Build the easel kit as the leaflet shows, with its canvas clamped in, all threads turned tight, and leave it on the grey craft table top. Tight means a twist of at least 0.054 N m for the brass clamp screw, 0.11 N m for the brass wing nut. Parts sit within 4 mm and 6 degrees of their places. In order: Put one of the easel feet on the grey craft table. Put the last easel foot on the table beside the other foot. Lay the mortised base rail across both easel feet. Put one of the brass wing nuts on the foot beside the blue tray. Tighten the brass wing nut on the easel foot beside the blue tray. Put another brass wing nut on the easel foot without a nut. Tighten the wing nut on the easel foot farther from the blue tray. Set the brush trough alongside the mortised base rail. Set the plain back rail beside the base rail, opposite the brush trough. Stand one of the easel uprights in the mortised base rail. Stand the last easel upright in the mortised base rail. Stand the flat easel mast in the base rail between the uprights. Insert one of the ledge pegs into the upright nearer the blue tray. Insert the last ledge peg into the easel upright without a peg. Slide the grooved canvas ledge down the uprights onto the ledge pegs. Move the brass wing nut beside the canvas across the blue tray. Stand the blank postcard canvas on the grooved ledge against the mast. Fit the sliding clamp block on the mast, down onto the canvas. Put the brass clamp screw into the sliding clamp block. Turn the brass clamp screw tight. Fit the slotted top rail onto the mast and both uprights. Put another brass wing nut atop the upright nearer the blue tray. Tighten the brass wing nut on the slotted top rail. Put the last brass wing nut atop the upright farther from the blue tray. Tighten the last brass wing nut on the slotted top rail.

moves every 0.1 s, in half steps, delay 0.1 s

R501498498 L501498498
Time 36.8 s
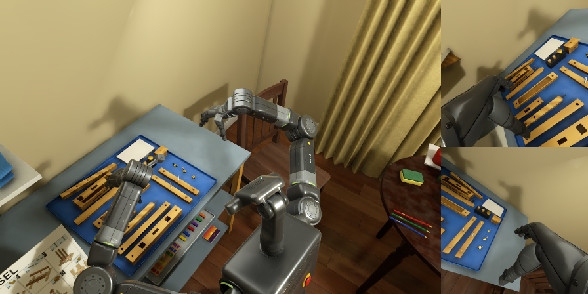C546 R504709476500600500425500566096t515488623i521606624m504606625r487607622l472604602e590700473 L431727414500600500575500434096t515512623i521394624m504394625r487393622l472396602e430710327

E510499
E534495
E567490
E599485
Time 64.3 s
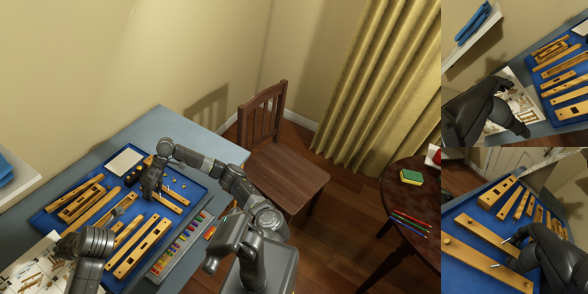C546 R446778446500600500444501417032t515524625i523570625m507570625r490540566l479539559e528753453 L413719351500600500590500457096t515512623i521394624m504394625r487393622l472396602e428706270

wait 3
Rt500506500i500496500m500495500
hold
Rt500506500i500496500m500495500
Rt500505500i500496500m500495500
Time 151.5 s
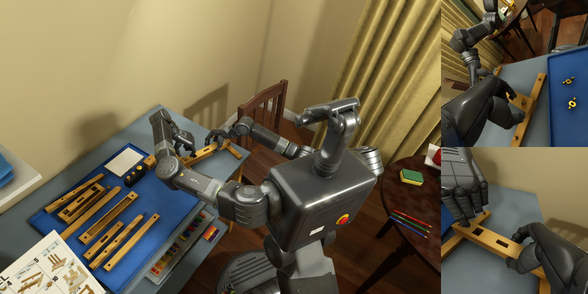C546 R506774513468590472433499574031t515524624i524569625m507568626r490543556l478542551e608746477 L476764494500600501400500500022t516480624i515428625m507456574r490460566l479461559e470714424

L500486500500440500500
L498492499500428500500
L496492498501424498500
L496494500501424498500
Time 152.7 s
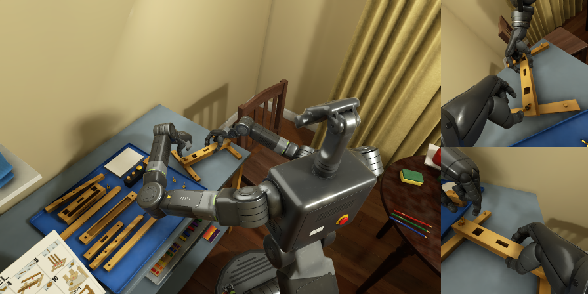C546 R506774513468590472433499574031t515524624i524569625m507568626r490543556l478542551e608746477 L474761495500600501445501416021t515478624i515428625m507456574r490460566l479461559e458719399

L502500501
L500512500
L501524498
L502528501
L505522504
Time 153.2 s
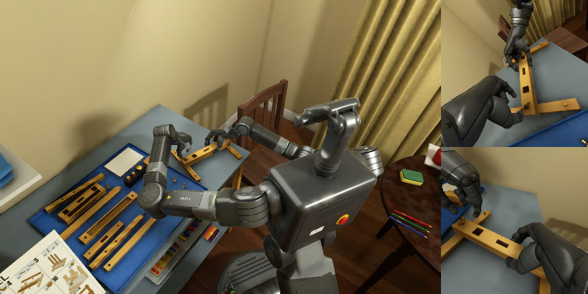C546 R506774513468590472433499574031t515524624i524569625m507568626r490543556l478542551e608746477 L474764494500600501445501416021t515478624i515428625m507456574r490460566l479461559e458720399

Rt498528491m498487496 L506512507
L507504510
L507498510
L507498510
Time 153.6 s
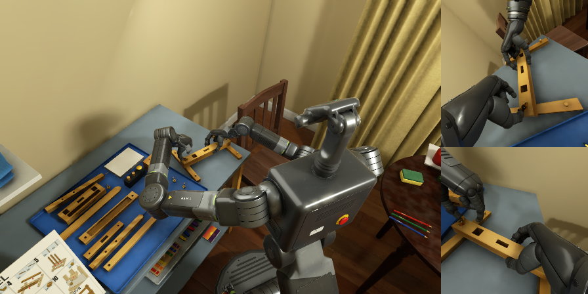C546 R505774513468590472433499574031t515524624i524569625m506568626r490543556l478542551e608746477 L475767495500600501445501416021t515478624i515428625m507456574r490460566l479461559e459721400

L505498509t499498500
L506498507t499496500
L506498505t499494500
L505498504t498493500
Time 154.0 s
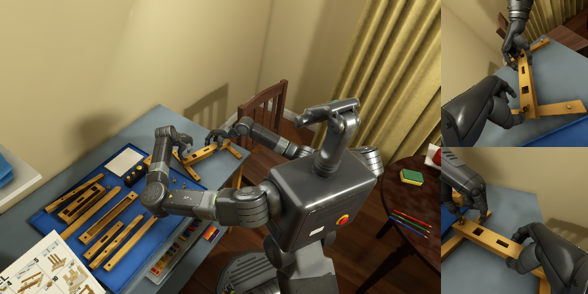C546 R505774513468591472433499574031t515524624i523570625m506568626r490543556l478542551e608746477 L475767497500600501445501416025t516482624i515428625m507456574r490460566l479461559e460721401

Lt498492499
Lt498491499
Lt498490499
Lt498489499
hold
Lt499489498
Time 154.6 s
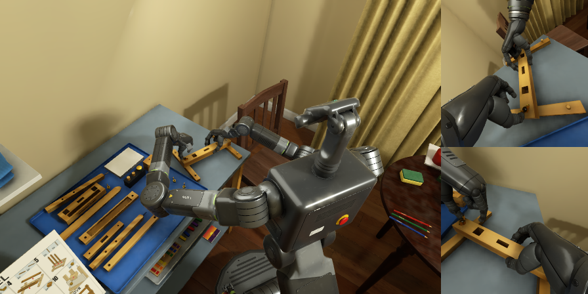C546 R506774514468591472433499575031t515524624i523570625m506568626r490543556l478542551e608746477 L475767497500600500445500416023t515481625i515428625m507456574r490460566l479461559e460721402

Lt499489498
L506498505t499489498
L507498508t499489498
L508498511t499489498
L510498511t500488497
hold
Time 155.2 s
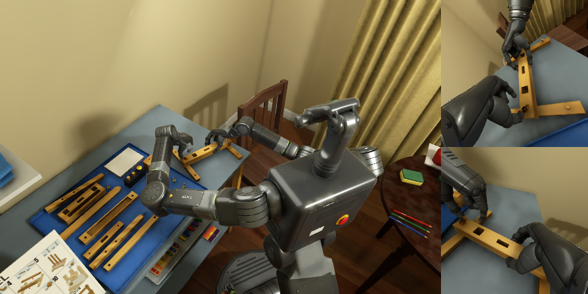C546 R506774514468591473434499575031t515524624i523570625m506568626r490543556l478542551e608746477 L475767498500600500445500416023t514480625i515428625m507456574r490460566l479461559e460721402

Lt500486497
L508496506t500485497
Lt501484497
hold
Lt501483497
hold
L507496503t502482497
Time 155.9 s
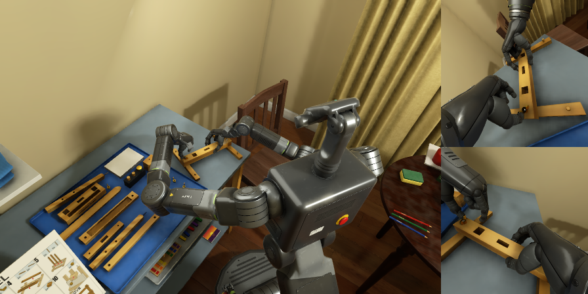C546 R506774514468591473434499575031t515524624i523570625m505568626r490543556l478542551e608746477 L476767499500600500445500416023t514480624i515428625m507456574r490460566l479461559e461721403

R502506492 L503496499
R502504492 L498496495t502482497
R502500492 L497490492
R502498492 L498478490
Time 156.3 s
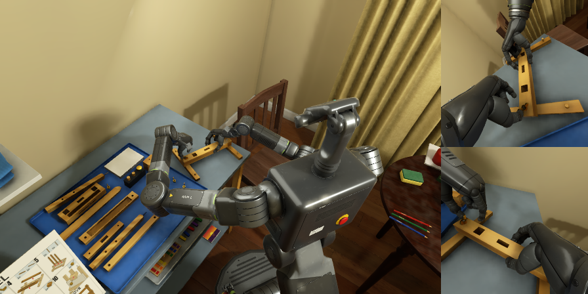C546 R506774514468591473434499575031t515524624i523570625m505568626r490543556l478542551e609746477 L474767498500600500445500416017t515475624i515428625m507456574r490460566l479461559e460721402

L502452492t501489497
L503432495t501492498
R501498494 L502446496t500501500
Lt499511502
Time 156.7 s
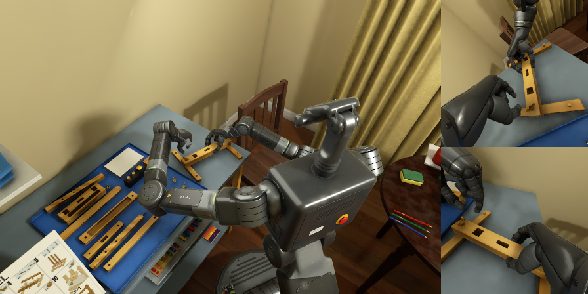C546 R506773514468591472433500575031t514524624i523570625m506569626r490543556l478542551e609746477 L474758496500600501445501416007t516464622i515428625m507456574r490460566l479461559e459718401

L503496499t499513502
hold
hold
hold
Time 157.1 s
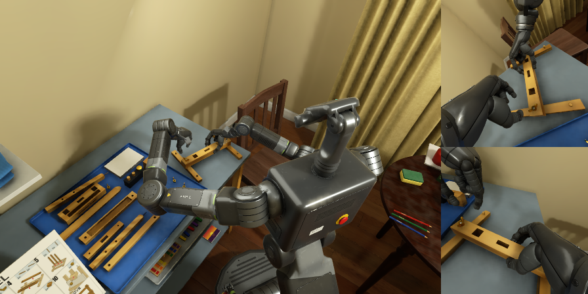C546 R506773513469591472433500574031t513524624i523569625m506569626r490543556l478542551e608746477 L474757496500600501445501416019t515476624i515428625m507456574r490460566l479461559e458717401

hold
L504496497
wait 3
R504498497500496500500
R506498496500492500500
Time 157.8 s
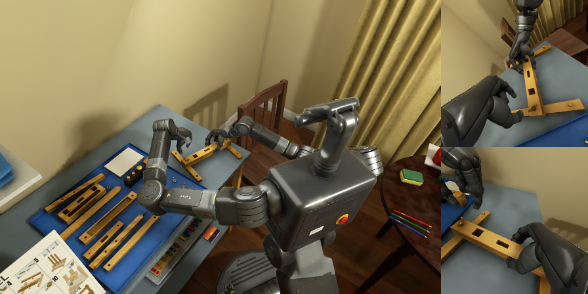C546 R506773513469591472433500574031t513524624i523569625m506569626r490543556l478542551e608746477 L474757496500600501445501416020t515477624i515428625m507456574r490460566l479461559e458717400

hold
hold
R503498499
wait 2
Rt500514497i500492498m500493498
Rt500499500i500499500m500499500
Ri500501500m500501500
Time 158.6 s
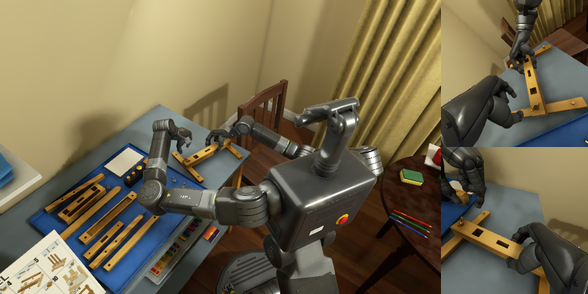C546 R506773513470591471431500572031t514524624i523570625m506569626r490543556l478542551e609745477 L474757496500600501445501416020t515477624i515428625m507456574r490460566l479461559e458717400

Rt500499500i500502500m500502500
Rt500499500i500502500m500502500
Rt500498500i500503500m500503500
Rt500495500i500506500m500507500r500498503l500499501
Rt501496500i500504500m500505499r501497504l501497503
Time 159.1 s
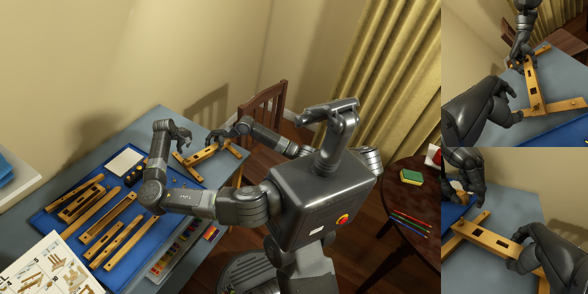C546 R506774513470591471431500572036t514521625i524572625m506571626r490543556l478542551e609745477 L474757496500600501445501416020t515477624i515428625m507456574r490460566l479461559e458717400

R503496499t501498500r500498506l501498505
Rl501499503
R503494499r500499503l500500502
R503490499r500500502l500500502
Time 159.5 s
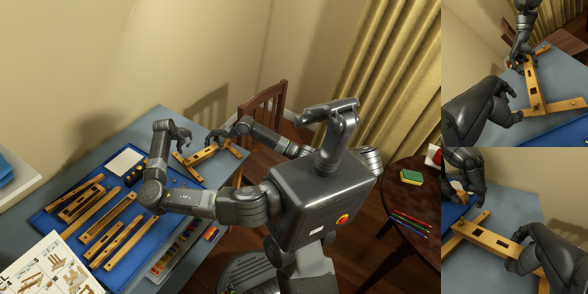C546 R507773513470591471431500572045t515517625i524577626m506576626r490540562l479539556e609745477 L474757496500600501445501416020t515477624i515428625m507456574r490460566l479461559e458717400

R503476499r500500502
R501456498r500500502
R501446498r500500502l501500502
R503450499
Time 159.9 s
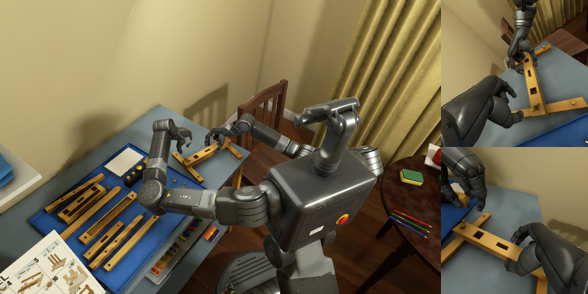C546 R507769513470591471431500572045t515517625i524577626m506577626r490540565l478539558e609744478 L474757496500600501445501416020t515477624i515428625m507456574r490460566l479461559e458717400

R503464499
hold
hold
hold
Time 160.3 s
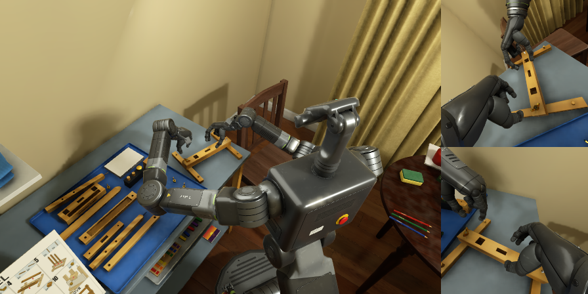C546 R506762513470591471431500572045t515517625i524577626m506577626r490540566l479539559e608742480 L474757496500600501445501416020t515477624i515428625m507456574r490460566l479461559e458717400

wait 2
B500500503
R503496499 B500502514
B499504529
B498505544
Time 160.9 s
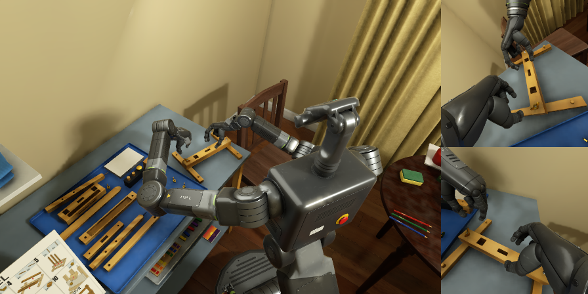C546 R505762512470591470430500571045t515517625i524577626m506577626r490540566l479539559e606742480 L473757494500600501446501416020t515477624i515428625m507456574r490460566l479461559e458717399

B498507555
B497508565
B497509571
B497509573
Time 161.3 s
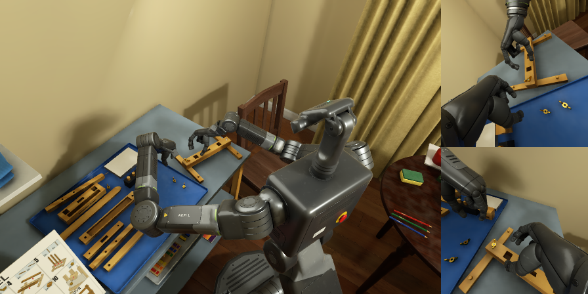C546 R488762499474591467421500561045t515517625i524577626m506577626r490540566l479539559e591742481 L459757477500600501458501409020t515477624i515428625m507456574r490460566l479461559e457717377

B497509573
B497508569
B498507563
B498506552
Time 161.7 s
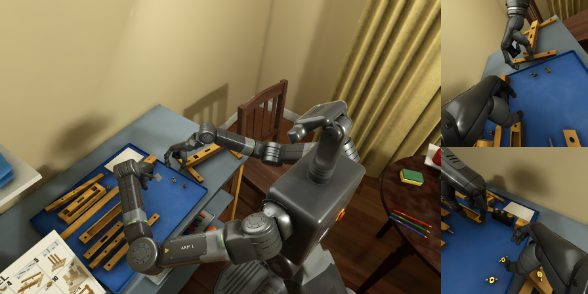C546 R463762469483591462409500541045t515517625i524577626m506577626r490540566l479539559e569742478 L439757442500600501481501402020t515477624i515428625m507456574r490460566l479461559e461717347

B498505540
B499503525
B500501511
hold
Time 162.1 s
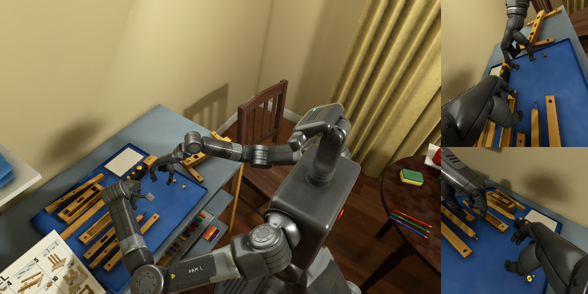C546 R453762452488591460404500529045t515517625i524577626m506577626r490540566l479539559e557742474 L433757422500600501493501400020t515477624i515428625m507456574r490460566l479461559e466717331

hold
hold
hold
hold
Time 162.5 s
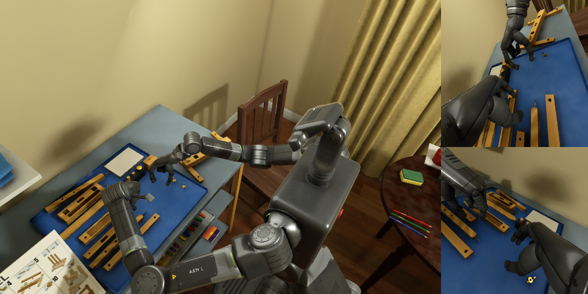C546 R453762452488591460404500529045t515517625i524577626m506577626r490540566l479539559e557742474 L433757422500600501493501400020t515477624i515428625m507456574r490460566l479461559e466717330

hold
R503498500
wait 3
Rt500497500i499504501m500495498
Rt500488501i497514501m499480487
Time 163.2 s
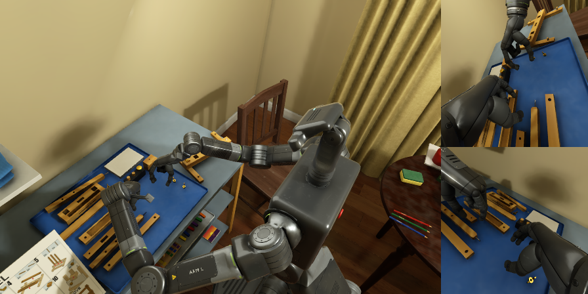C546 R453762452488591460404500529045t515517625i524577626m506576625r490540566l479539559e557742474 L433757421500600501493501400020t515477624i515428625m507456574r490460566l479461559e466717330

Rt500478500i495523500m499472471
Rt501477499i495522498m501475458
Rt501483498i495514497m501488465
Rt500491498i498506498m501496484
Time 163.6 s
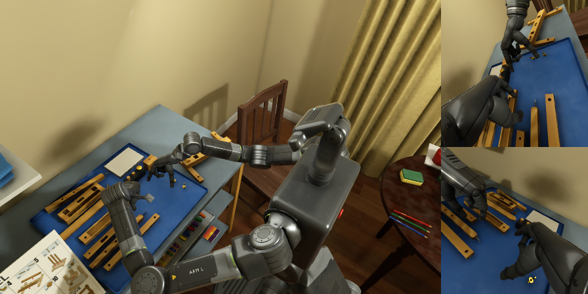C546 R453762452488591460404500529065t515493625i518602625m505545587r490540566l479539559e557742474 L433757421500600501493501400020t515477624i515428625m507456574r490460566l479461559e466717330

Ri498502499m500499494
Rm500500496
Rt500503501i499498501
R506502505506492501500t500509501i499492501
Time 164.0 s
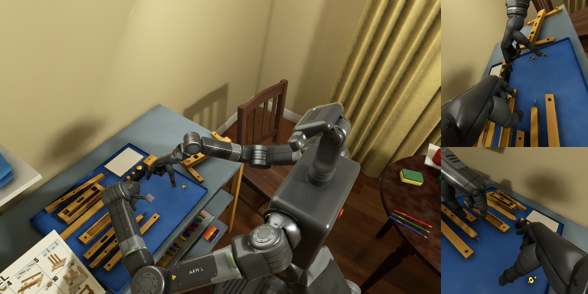C546 R453762452488591460404500529072t515488623i516605624m506544575r490540566l479539559e557742474 L433757421500600501493501400020t515477624i515428625m507456574r490460566l479461559e466717330

R512506514511482502500t500511501i499489501
R520514525521468502500t500512500i500489500
R526520533527454503500t500510497i500493498
R531526540531446502500t500511490i500492490
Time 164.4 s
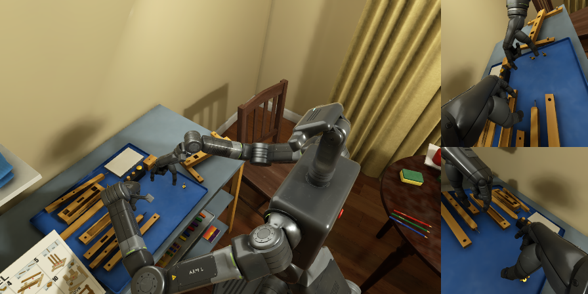C546 R455765455493594468401497513051t515501624i515591626m506544574r490540566l479539559e558741476 L433757421500600501493501400020t515477624i515428625m507456574r490460566l479461559e466717330

R533528543534442503500t501512483i501488483
R533528540534444503500t501509486i501489485
R531524537532446504500t500510491i501490491
R525520529526458501500t500510497i501490498
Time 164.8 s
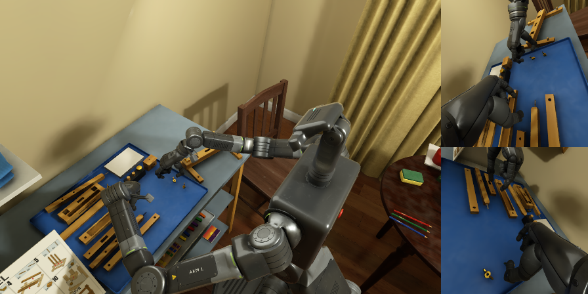C546 R462771464500599489404497473030t516516608i516577609m506544574r490540566l479539559e561738483 L433757422500600501493501400020t515477624i515428625m507456574r490460566l479461559e466717330

R517512520517474500500t501511499i501495500
R509504509508486501500i500495500
Rt500499500i500498499
Rt500499499i501493498m500500498r500500498l500500499
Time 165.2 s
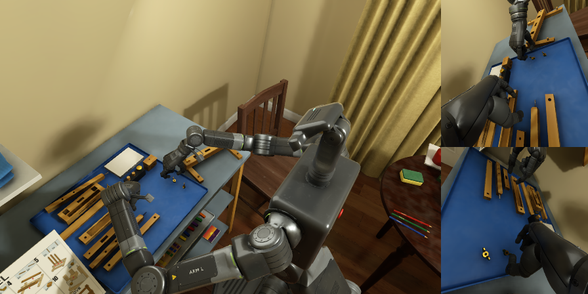C546 R464773468500600500410500457014t517527607i517569608m506544574r490540566l479539559e562736485 L433757421500600501493501400020t515477624i515428625m507456574r490460566l479461559e466717330

R503498500t500497500i500497500m500500501r500501500l500500501
Rt501503500m500500501r500500501l500500501
Rt500504499i500497499m500500501r500500501l501500500
Rt500501500i500501500l501500500
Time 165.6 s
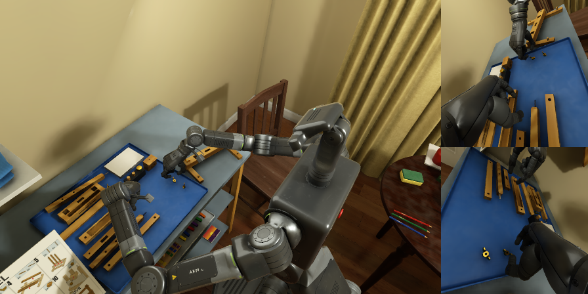C546 R464773468500600500410500457015t517525606i517565608m506543574r490540566l479539560e562736485 L433757421500600501493501400020t515477624i515428625m507456574r490460566l479461559e466717330

Rt500502499i500498499
R503508500t500500501i500501501
R501522502502498499500
R501534502
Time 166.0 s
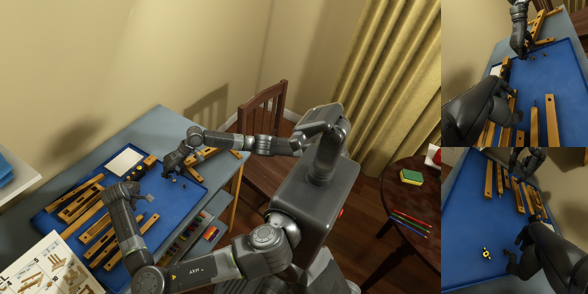C546 R464775468500600500410500457011t517528606i518565607m506544574r490540566l479539560e562736485 L433757421500600501493501400020t515477624i515428625m507456574r490460566l479461559e466717330

R501536502
R503532500
R503524500
R503514500
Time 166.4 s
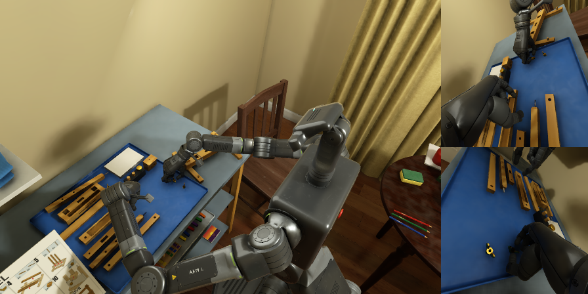C546 R464782468501600500410501456011t517528607i518565608m506544574r490540566l479539560e562738483 L433757421500600501493501400020t515477624i515428625m507456574r490460566l479461559e466717330

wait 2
R503498500
hold
Rt500503500i500497500
Rt500505500i500495500
hold
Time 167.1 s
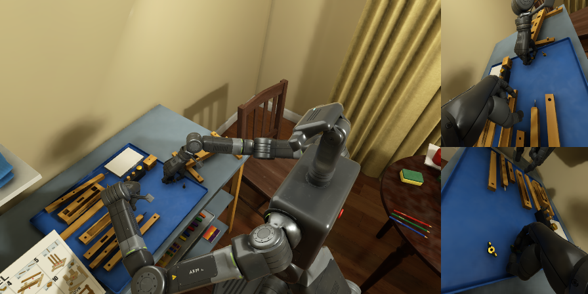C546 R464783469500600500410500456009t517529607i518564608m506543574r490540566l479539560e562739483 L433757421500600501493501400020t515477624i515428625m507456574r490460566l479461559e466717330

Rt500503500i500495500
Rt500502500i500495500
Rt500502500i500495500
Rt500498499i500499499
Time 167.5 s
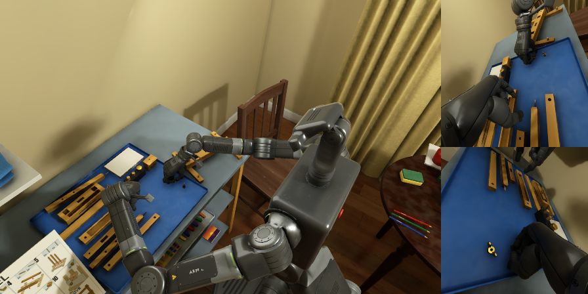C546 R464783469500600500410500456003t517533607i518558608m506543574r490540566l479539560e562739483 L433757421500600501493501400020t515477624i515428625m507456574r490460566l479461559e466717330

Rt501501498i501498498m500500499r500500498l500500499
Rt501503497i501497497m500500497r500500497l500500497
Rr500500497
Rt500504499i500496499m500500497r500500497l501500497
